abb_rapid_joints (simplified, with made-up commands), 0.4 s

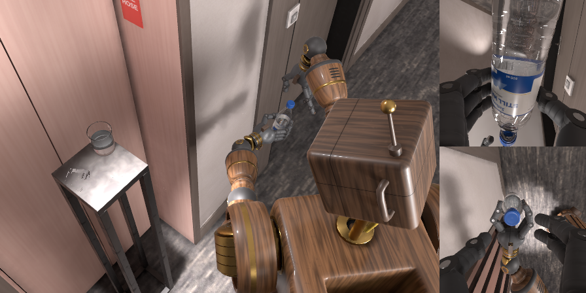R joints 70 -11 41 3 -106 150, 754 -91 1186, 6 12 -99, -75 -65 -13, 59, tips 0 -39 145, 23 38 147, 0 38 147, -23 101 131. L joints 41 -10 30 -84 49 -29, 765 -71 1024, 56 -83 -3, 83 55 10, 50, tips 0 36 145, 23 -31 147, 0 -32 147, -23 -33 146. Torso joints 905. Camera -302 346 2295, 60 -9 -79, -12 -99 2
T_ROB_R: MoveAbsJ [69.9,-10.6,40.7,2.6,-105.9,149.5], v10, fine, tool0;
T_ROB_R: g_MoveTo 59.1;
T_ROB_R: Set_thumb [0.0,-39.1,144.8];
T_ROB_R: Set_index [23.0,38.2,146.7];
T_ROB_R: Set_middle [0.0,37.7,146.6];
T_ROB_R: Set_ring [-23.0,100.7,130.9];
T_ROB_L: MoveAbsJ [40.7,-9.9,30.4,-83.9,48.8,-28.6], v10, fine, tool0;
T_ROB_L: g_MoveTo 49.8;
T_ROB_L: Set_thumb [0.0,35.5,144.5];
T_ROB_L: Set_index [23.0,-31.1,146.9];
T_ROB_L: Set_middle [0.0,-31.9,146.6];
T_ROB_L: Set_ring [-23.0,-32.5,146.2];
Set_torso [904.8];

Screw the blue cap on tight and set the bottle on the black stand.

T_ROB_R: MoveAbsJ [69.7,-10.7,41.0,2.5,-106.1,149.6], v10, fine, tool0;
T_ROB_R: g_MoveTo 59.7;
T_ROB_R: Set_thumb [0.0,-39.5,144.8];
T_ROB_R: Set_index [23.0,38.4,146.7];
T_ROB_R: Set_middle [0.0,38.1,146.6];
T_ROB_R: Set_ring [-23.0,103.4,128.4];
T_ROB_L: MoveAbsJ [37.9,-7.3,36.7,-84.6,57.1,-22.3], v80, fine, tool0;
T_ROB_L: g_MoveTo 34.8;
T_ROB_L: Set_thumb [0.0,13.3,138.7];
T_ROB_L: Set_index [23.0,-19.5,144.4];
T_ROB_L: Set_middle [0.0,-18.9,144.2];
T_ROB_L: Set_ring [-23.0,-20.6,144.1];
